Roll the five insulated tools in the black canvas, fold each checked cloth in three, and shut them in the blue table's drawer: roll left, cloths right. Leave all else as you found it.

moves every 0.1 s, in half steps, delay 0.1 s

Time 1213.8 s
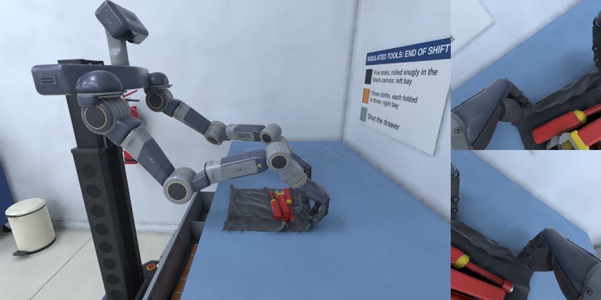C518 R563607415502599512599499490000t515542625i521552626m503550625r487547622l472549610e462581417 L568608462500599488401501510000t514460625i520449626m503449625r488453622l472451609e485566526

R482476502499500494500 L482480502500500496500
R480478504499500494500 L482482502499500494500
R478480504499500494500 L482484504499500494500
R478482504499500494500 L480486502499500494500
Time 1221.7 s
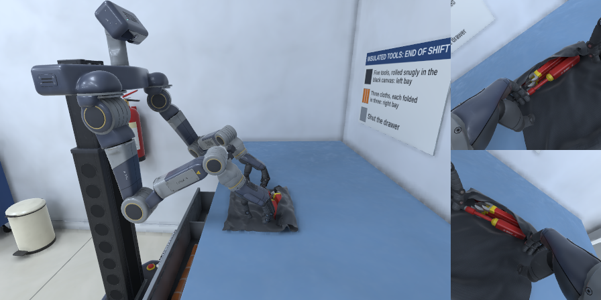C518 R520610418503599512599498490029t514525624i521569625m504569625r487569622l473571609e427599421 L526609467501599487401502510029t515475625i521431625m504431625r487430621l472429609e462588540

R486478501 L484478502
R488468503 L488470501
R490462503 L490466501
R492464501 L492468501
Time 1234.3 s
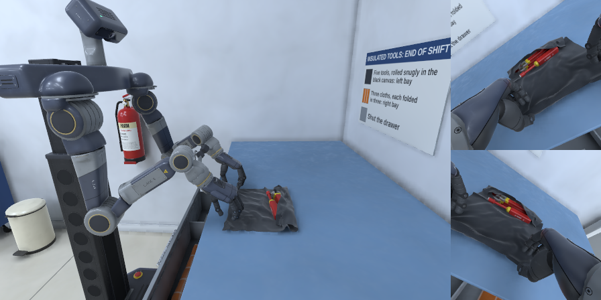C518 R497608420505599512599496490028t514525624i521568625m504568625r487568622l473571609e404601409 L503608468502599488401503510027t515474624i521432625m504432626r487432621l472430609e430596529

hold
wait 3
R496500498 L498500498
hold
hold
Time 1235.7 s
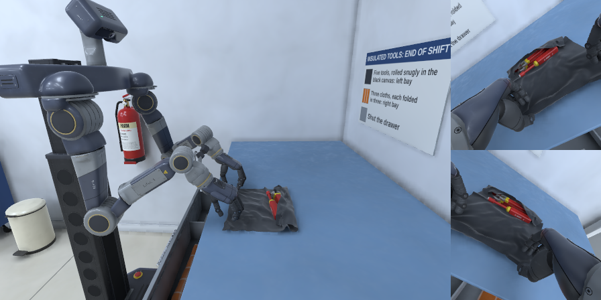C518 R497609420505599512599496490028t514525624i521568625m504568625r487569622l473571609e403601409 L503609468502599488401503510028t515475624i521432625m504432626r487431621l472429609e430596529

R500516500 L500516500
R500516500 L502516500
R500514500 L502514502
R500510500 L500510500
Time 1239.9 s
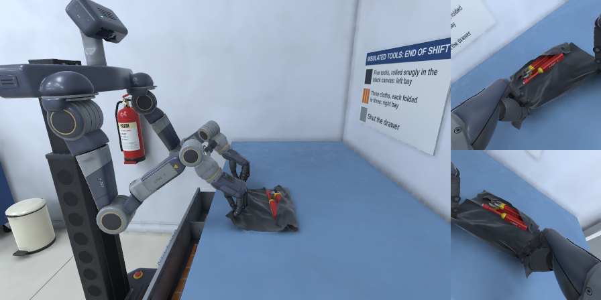C518 R505603419504599512599497490000t515543624i523549625m504549626r488547622l473549609e414599408 L510603467501599488401502510000t513460626i521450626m504449627r487453622l472451609e441591531

R504486498 L504486500
R504490500 L504492500500500502500
hold
hold
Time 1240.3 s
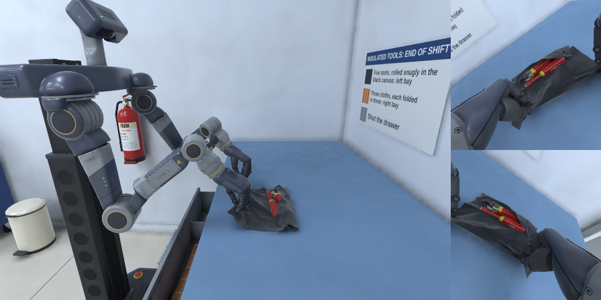C518 R506600419503599512599498490000t515543625i523549625m504549626r488547622l473549609e418598408 L512600467500599488401502510000t513460626i521450626m504449627r487453622l472451609e445590531

hold
R500496500 L498494500
R502490500 L502490500
R508484499 L506486499
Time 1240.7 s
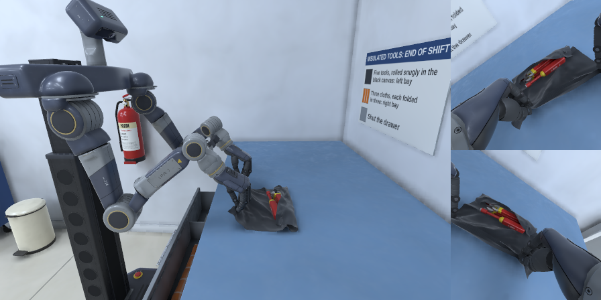C518 R507599419503599512599498490000t515543624i523549625m504549626r488547622l473549609e419598408 L512599467500599488401502510000t513460626i521450626m504449627r487453622l472451609e445589531

R512480499 L510484499
R516474498500500502500 L514478499500500502500
R518472496 L516476498
R520472496 L518476498
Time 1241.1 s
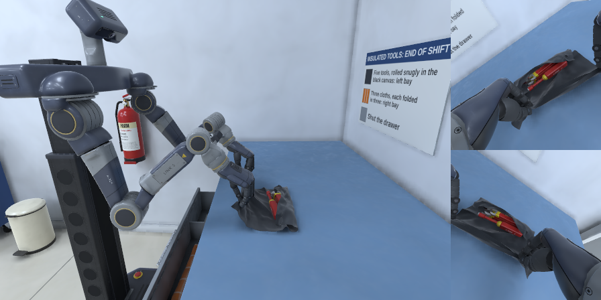C518 R510595419502599512599499490000t515543624i523549625m504549626r488547622l473549609e424596408 L515595467499599488400501510000t513460626i521450626m504449627r487453622l472451609e449587530

R522472498 L518476498
R522472498 L520474500
R522472498 L522474498
R524474498 L524476498500500500500
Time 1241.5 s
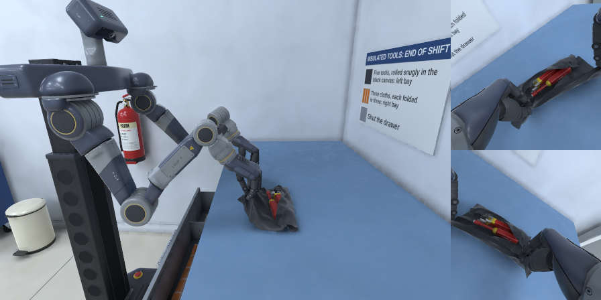C518 R515589418502599512599499490000t515543624i523549625m504549626r488547622l473549609e432593408 L519590466499599488400500510000t513460626i521450626m504449627r487453622l472451609e455583530

R526476497 L524478498
R528480497 L526480497
R528482497 L526482497
R528484497500500500500 L526484497e522476500
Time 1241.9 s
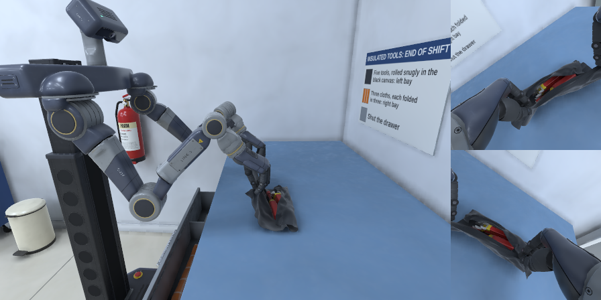C518 R521584418502599512599500490000t515543624i523549625m504549626r488547622l473549609e439589407 L526586466499599488400500510000t513460626i521450626m504449627r487453622l472451609e460578528

R530486497 L528486497
R532486497 L528488497
R532488495 L528490497
R532492495 L530492497
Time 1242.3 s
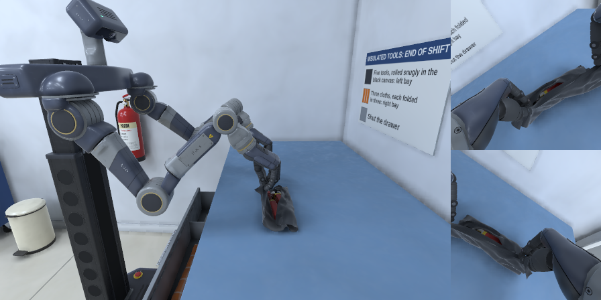C518 R529581417501599513599500490000t515543624i523549625m504549626r488547622l473549609e445584407 L532583465499599488400500510000t513460626i521450626m504449627r487453622l472451609e465574527

R532496497500500500500 L530496497500500500500
R534500497500500502500 L530500497500500502500
R534502497500500502500 L532502499500500502500
R532506497500500502500 L532506497500500502500
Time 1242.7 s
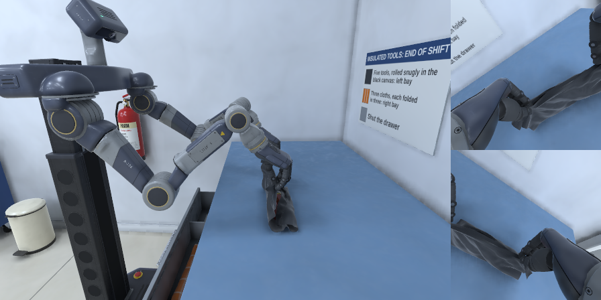C518 R536581416500599513599501490000t515543624i523549625m504549626r488547622l473549609e450580407 L539583464497599488401499510000t513460626i521450626m504449627r487453622l472451609e468570525

R532510497500500502500 L532508497500500502500
R530510497500500504500 L530510497500500504500
R530512495 L530510497500500504500
R528516495500500502500 L530514497500500504500
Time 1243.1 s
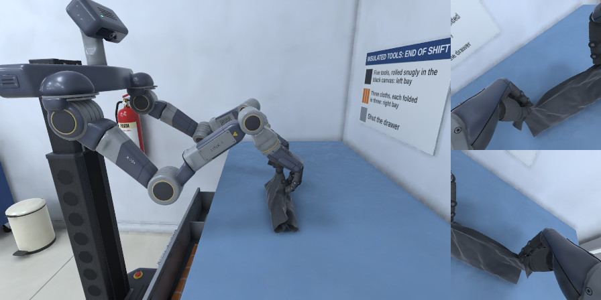C518 R544583415497599513599504490000t515543624i523549625m504549626r488547622l473549609e454576407 L547585463494599488401496510000t513460626i521450626m504449627r487453622l472451609e471566523

R526520497500500504500 L528518497
R526522497500500504500 L526520497500500502500t503484495i499509496
R524522498500500504500 L524522500500500504500t503485496i499509497
R522524498500500504500 L522522498500500504500
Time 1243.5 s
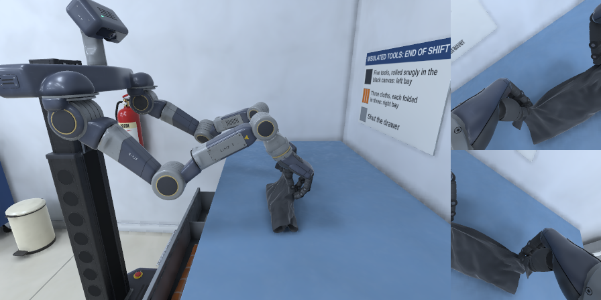C518 R550588415493599513599508490000t515543624i523549625m504549626r488547622l473549609e457572406 L553590463491599489401493510000t513460626i522449626m504448627r487453622l472451609e473563519

R520524498500502504500 L520524498500498504500
R518528498 L518524498500498504500
R516526498500500502500 L518524500500500504500
R512526499500500504500 L514522501
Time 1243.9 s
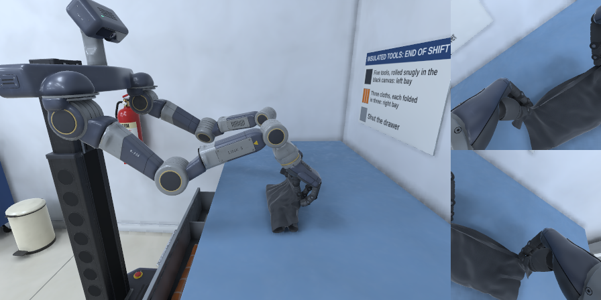C518 R555595414490599514599511490000t515543624i523549625m504549626r488547622l473549609e460568407 L558595462487599489401489510000t513459626i522449626m504448627r487453622l472451609e475561516

R510520499 L510518499500500502500
R506514499498500502500 L506514499500500502500
R504510500 L502508500
R500504500500500500500
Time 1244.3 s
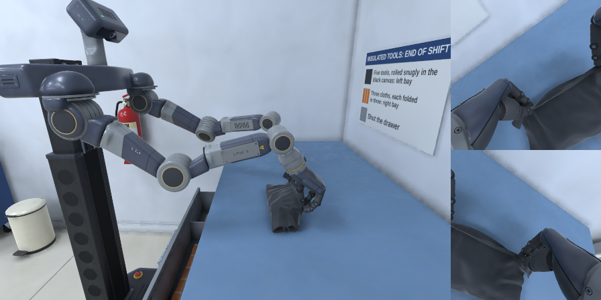C518 R557599414488598513599514490000t515543624i523549625m504549626r488547622l473549609e462565407 L560600462485598489401486510000t513459626i522449626m504448627r487453622l472451609e476559513

L498500500
hold
R498498500
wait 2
R500500500 L498500502500500502500
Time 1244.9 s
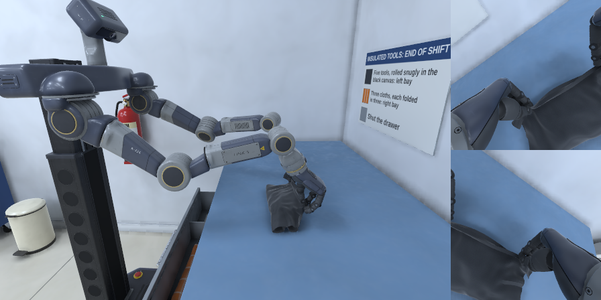C518 R557600414488598514599514490000t515543624i523549625m504549626r488547622l473549609e462565407 L561600462486598489401487510000t513459626i522449626m504448627r487453622l472451609e476559512

R502502500 L500502502
R506506499500500502500 L502506500
R508510499 L504508500500500502500
R512512499500500502500 L506510499
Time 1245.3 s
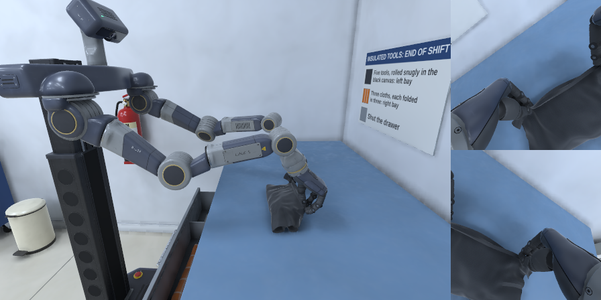C518 R558600414487598514598514490000t515543624i523549625m504549626r488547622l473549609e463564407 L561601462485598489402486510000t513459626i522449626m504448627r487453622l472451609e476558511

R510514499500500504500 L506512499500500502500
R506516499 L502514502
R502518500500500502500 L500514500500500502500
R500516500 L498516500
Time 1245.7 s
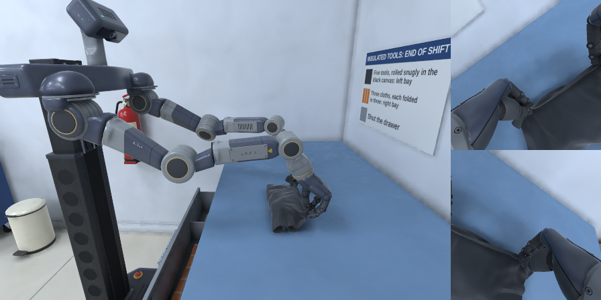C518 R561604414485598514598517490000t515543624i523549625m504549626r488547622l473549609e465559407 L563604462483598490402484510000t513459626i522449626m504448627r487453622l472451609e477556509

R498516498 L498514500500500502500
R494520499 L496514502
R494520501500500502500 L496512502
R494518501 L496512502
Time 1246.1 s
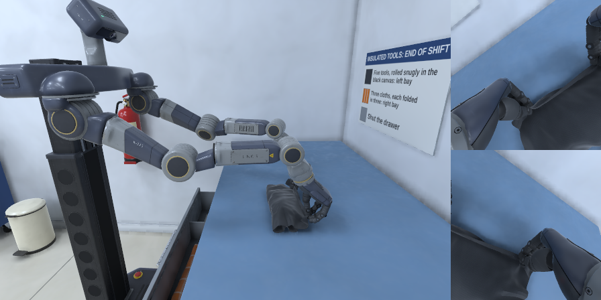C518 R561608414484598514598518490000t515543624i523549625m504549626r488547622l473549609e465559407 L563608462481598490402482510000t513459626i522449626m504448627r487453622l472451609e477556507

R494514501 L496510500500500502500
R492512499 L496508500
R494506499 L496504500
hold
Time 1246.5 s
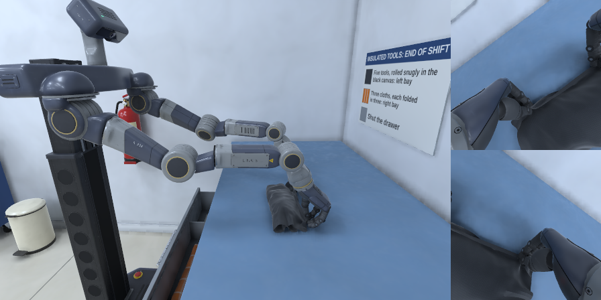C518 R561612414483597514598519490000t515543624i523549625m504549626r488547622l473549609e465559407 L563610462480597490402481510000t513459626i522449626m504448627r487453622l472451609e477556506

hold
hold
hold
R494498501
R494496501 L494498503
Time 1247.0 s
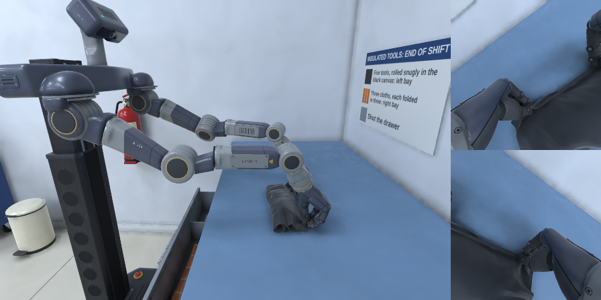C518 R561613414483597514598519490000t515543624i523549625m504549626r488547622l473549609e465559407 L563611462480597490402481510000t513459626i522449626m504448627r487453622l472451609e477556506

hold
hold
R496498500
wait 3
L498498502500500498500
R498498500500500498500t502518493i497491496m501495497r499501500l499501500 L498498502500500496500t503487496i498507497m501505497r500498500l500499500
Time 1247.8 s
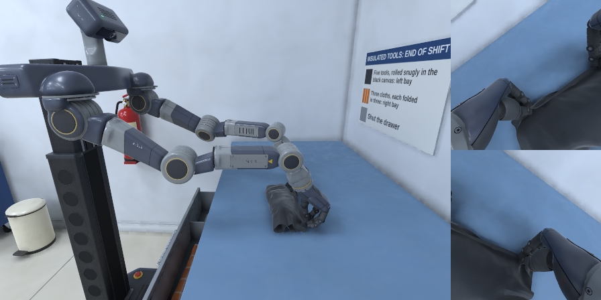C518 R560612414483597514598519490000t515543624i523549625m504549626r488547622l473549609e465560407 L563611462480597490402481510000t513459626i522449626m504448627r487453622l472451609e477556507

R500498500499500494500t501510496i498496498m500498498r499502500l499503500 L498498502500500496500t502492498i499503499m501504498r500497500l500497500
R500498500499500492500t500495500i499505500m500508500r500509500l499509500 L500498502499500494500t502501498i499496499m500497498r500490501l500493500
R500498498497500494500t500492500i500507501m500508500l500509500 L502498500499500492500t502506499i500493500m500494499r500492500l500492500
R504498500499500492500t500491500i500511501m500509500r501507500 L504498500499500492500t502504498i499495499m500496498r500494500l500495500
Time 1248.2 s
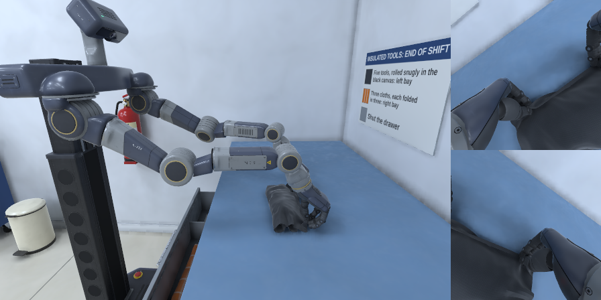C518 R561612414486598514598515490000t515543624i521552626m504551625r487551622l472553609e464562407 L563611462483598489402484510000t513460626i521448626m504447626r487449622l472448609e476558508

R504498502499500492500t500493500i500506500r500505500l500504500 L506498499499500492500t501507500i500493500m500494500r500495499l500495500
R504500500499500492500t500493500i500505499m500506500r500508500l500507500 L506502499499500490500t500507500i500494500m500494500r500492500l500494500
R506500499499500490500t500498500i500501499m500502500r500504500l500504500 L506506499499500490500t500503500i500497500m500496500r500496500l500496500
R508502499499500490500t500496500i500504500m500504500r500506500l500506500 L508508499499500490500t500504500i500496500m500495500r500494500l500493500
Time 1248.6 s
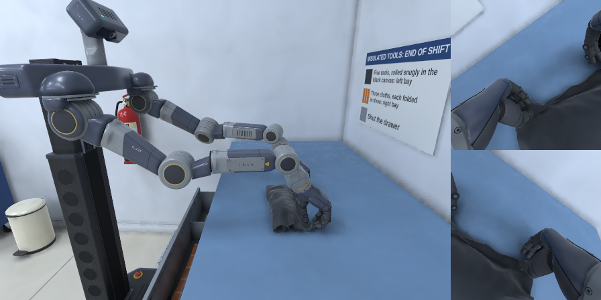C518 R563613413492599513599510490014t515533624i521561626m504561625r488560622l472562609e463564407 L565611462490599489401491510013t515467624i521439625m504440625r487440621l472440609e475560509

R508502499499500490500t500499500i500501500m500501500r500501500l500501500 L512508499499500490500t500501500i500499500m500499500r500499500l500497500
R510500499499500490500t500497500i500503500m500503500r500503500l500503500 L512506499499500490500t500503500i500497500m500497500r500497500l500495500
R512498499499500490500t500499500i500501500m500501500r500501500l500501500 L512500499499500490500t500501500i500499500m500499500r500499500l500499500
R514498499499500488500t500498500i500502500m500502500r500502500l500502500 L514498499499500490500t500502500i500498500m500498500r500498500l500498500
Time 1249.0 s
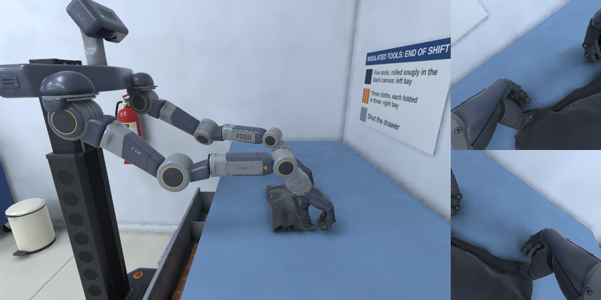C518 R566613413499599512599502490019t515530624i521564625m504564625r488564622l472566609e462566407 L569613461497599488401498510019t515470624i521436625m504436625r487436622l472434609e475561509

R516496500499500488500t500499500m500501500 L516498498499500488500i500499500
R514496499499500490500t500498500m500501500l500501500 L514496499499500488500t500502500i500499500m500499500r500499500l500498500
R512494499499500490500t500499500 L510498499499500490500t500501500l500499500
R506492499499500490500t500499500i500501500m500501500r500501500l500501500 L506494499499500490500t500501500i500499500m500499500r500499500l500499500
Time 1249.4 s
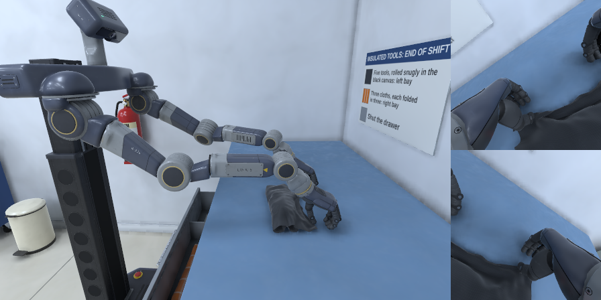C518 R570613413507599511599494490023t515528624i521566625m504566625r488566622l472568609e462565407 L573613461505599487401506510022t515472624i521435625m504434625r487434622l472432609e475561508

R500486500499500492500 L500486502499500492500t500501500e501500512
R496474500499500494500t500499500m500501500r500501500l500501500 L496474502499500494500i500499500m500499500r500499500l500499500
R494464501499500494500l500501500 L494462501499500494500t500501500i500499500
R492460501t500498500i500501500m500501500r500501500l500501500 L492460503t500502500i500499500m500499500r500499500l500499500
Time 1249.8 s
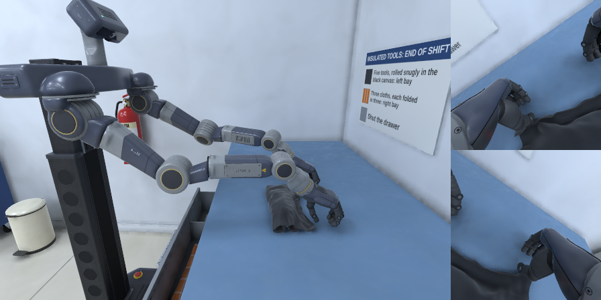C518 R571610412513599511599488490025t515527624i521567625m504567626r488567622l473569609e460567407 L574610461511599487401512510024t515473624i521434625m504433625r487433622l472431609e474562511

R486462499500500502500t500499500 L488462503500500502500t500501500
R476466498501500506500t500498500i500502500m500501500r500502500l500502500 L480466506501500506500t500502500i500499500m500498500r500498500l500498500
R464468498501500506500t500499500r500501500l500501500 L471466509501500506500t500501500i500499500m500499500r500499500l500499500
R457470496501500506500m500501500r500501500l500501500 L465470512501500506500i500498500m500499500r500499500l500499500
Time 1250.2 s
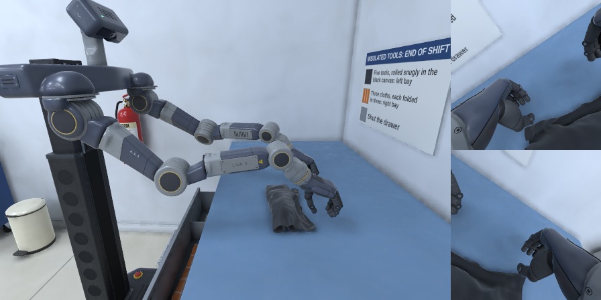C518 R569602412513599511599488490027t515526624i521568625m504568626r488569622l473570609e459569407 L572602462510599487401512510027t515474624i521432625m504432625r487432622l472430609e474562514

R457474496501500506500 L465474514501500506500i500499500
R463480496 L471480511
R474486497500500504500 L479486506500500504500
R484492498 L486494503
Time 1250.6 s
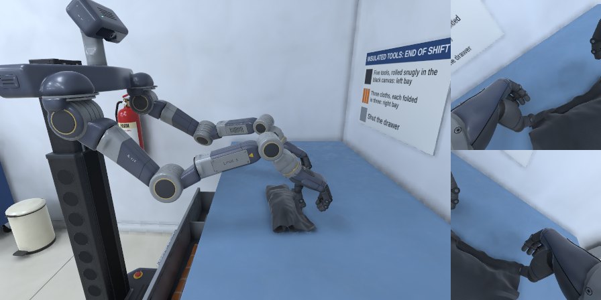C518 R560597412510599511599492490029t515525624i521569625m504569626r488569622l473571609e455574406 L565596464507599487401508510029t515475624i521431625m504431625r487431622l472429609e473565519

hold
hold
L496498500
hold
hold
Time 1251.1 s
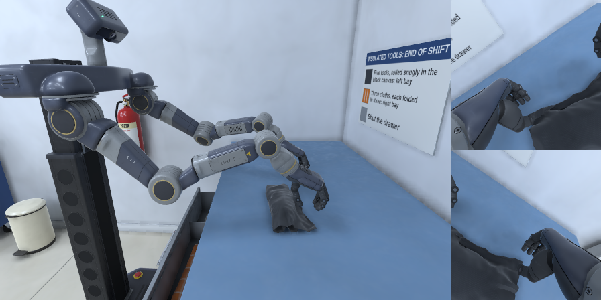C518 R558596411508599511599493490029t515525624i521569625m504569626r488569622l473571609e455575406 L564596464506599487401507510029t515475624i521431625m504431625r487431622l472429609e472565519

hold
hold
R500498500 L500498498
hold
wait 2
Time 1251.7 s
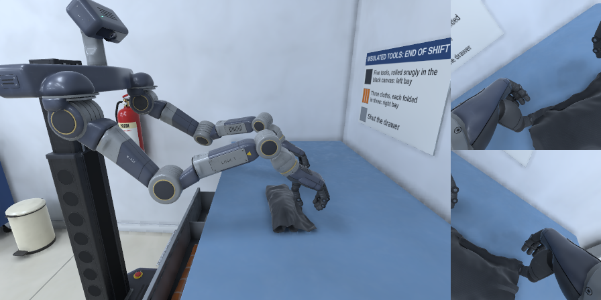C518 R559596411508599511599493490029t515525624i521569625m504569626r488569622l473571609e455574406 L564596464506599487401507510029t515475624i521431625m504431625r487431622l472429609e473565519

R496500502t500498500i500501500m500501500r500501500l500502500 Lt500502500i500499500m500499500r500499500l500498500
R496500504502500502500t500496500i500503500m500504500r500503500l500504500 Lt500504500i500497500m500497500r500497500l500496500
R497498506 L496500498498500502500m500497500
R497496506500500504500t501496500i500504500m500504500r500504500l500503500 L496500496498500504500t500504500i500496500m500496500r500496500l500497500
R497498508501500506500t501496500i500504500m500503500r500504500l500503500 L493498495501500506500t501504500i500496500m500496500r500496500l500497500
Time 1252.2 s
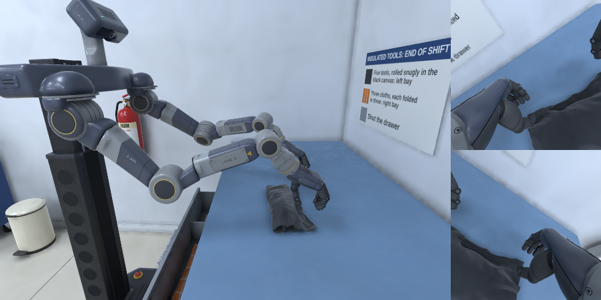C518 R558596412507599512599494490035t514522624i521572625m504572626r488572622l473575609e455574406 L564596464504599487401506510035t514478624i521428625m504428625r487428622l472425609e473565519

R495498509503500506500i499504500m500503500r500504500l500503500 L493496495501500506500m500496500r500496500l500497500
R493500509503500506500t500496500i499504500m500504500r500504500l500504500 L493498495499500506500t500504500i500496500m500496500r500496500l500495500
R493498509503500506500t500496500i500503500l500504500 L491498495499500506500t500504500m500497500r500497500
R493498509501500506500t500495500i500505500m500505500r500505500l500505500 L489498495499500506500t500505500i500495500m500495500r500495500l500495500
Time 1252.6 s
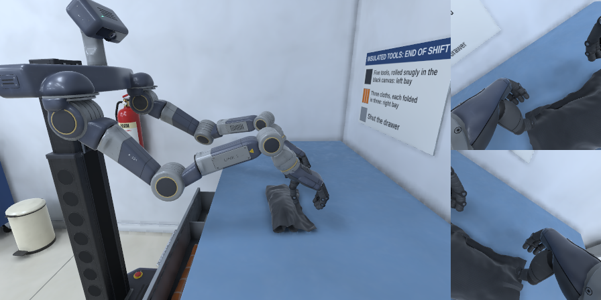C518 R558596414502599514599499490045t515517624i521577625m504577626r488577622l473579609e457573407 L563596463500599487400501510045t515483624i521423625m504423625r487423622l472420609e474563518

R493500509501500506500i500503500m500503500r500503500 L490498497499500506500m500497500r500497500l500497500
R491500507503500506500t500495500i500505500m500505500r500505500l500504500 L492500497499500506500t500505500i500494500m500495500r500495500l500496500
R491498507503500506500t500497500i500503500m500503500 L490500497501500506500t500503500i500497500m500497500
R491498507503500506500t500494500i500506500m500506500r500506500l500503500 L490500497501500506500t500506500i500495500m500494500r500494500l501496500
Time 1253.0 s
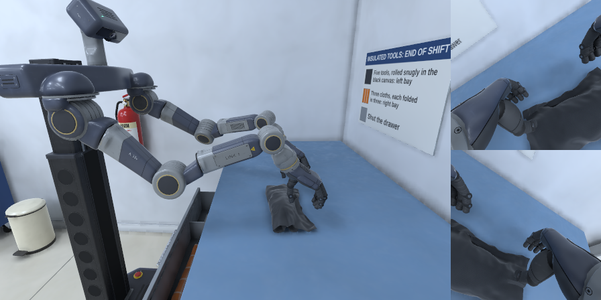C518 R556596416497599515599504490055t515512624i521582625m504582626r488583622l473585609e458571407 L561596462495599486401496510056t515488624i521417625m504418625r487417622l472415609e474562517

R491498507503500506500t500497500i500503500m500503500r500503500l500503500 L490498499499500506500t500503500i500497500m500497500r500497500
R488500505503500506500t500494500i500506500m500506500r500506500l500503500 L488498499499500506500t500506500i500494500m500494500r500494500l501497499
R488500505501500506500t500497500i500503500m500503500r500503500l500503499 L488498499499500506500t500503500i500497500m500497500r500497500l500497499
R488500503501500506500t500493500i500506500m500506500r500506499l500506498 L488500499499500506500t500506500i500494500m500494500r501494500l499494498
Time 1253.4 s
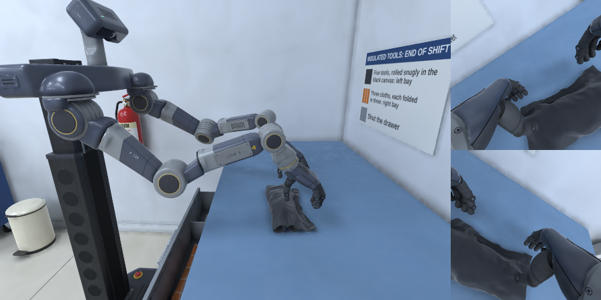C518 R554596417493598517599509490067t515506624i521588626m504588626r487589622l473589609e458571408 L558596461490598485401491510067t515494624i521412626m504412625r487411622l473411609e474562516

R488500503503500506500t500496500i500503500m500503500r500503499l500504499 L488500499501500506500t500504500i500497500m500497500r501497500l499496499
R488500503503500506500t500494500i500506500m500506500r500506500l499507497 L488500499501500506500t500507500i500494500m500494500r500494500l500495498
R488500503501500506500i500503500m500504500r500503500 L488500499499500506500t500504500i500497500m500497500r500497500l500497499
R488500503501500506500t500494500i500506500m500506500r500506500l499505498 L488502499499500506500t500506500i500494500m500494500r500494500l500495498
